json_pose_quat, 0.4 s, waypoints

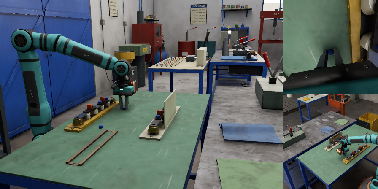R 512 145 13, 0 0 -100, -100 -9 0, 21. Base. Camera 1164 -1110 429, -38 89 -24, 92 39 -2
{"arm": {"position": [0.512, 0.145, 0.013], "rotation": [0.000, 0.738, -0.675, 0.001], "gripper": 0.021}, "base": [0.000, 0.000, 0.000]}

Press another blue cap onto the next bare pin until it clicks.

{"arm": {"position": [0.511, 0.143, 0.025], "gripper": 0.009}}
